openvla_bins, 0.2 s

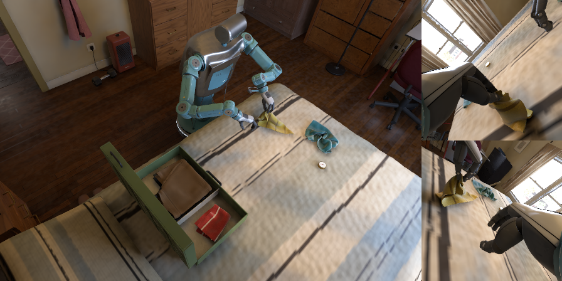R 233 -81 1674, 12 62 78, 99 -2 -14, 40, tips 15 19 124, 21 74 125, 4 74 125. L 379 -198 1786, 6 72 69, -66 -50 57, 2, tips 14 -37 125, 17 -53 126, 4 -54 126. Base. Camera 1409, 7 -61 -79

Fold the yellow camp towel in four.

130 130 130 128 125 130 106 128 128 128 128 128 128 128 128 128 119 128 145 133 126 130 0 128 128 128 128 128 128 128 128 128 128 128 128
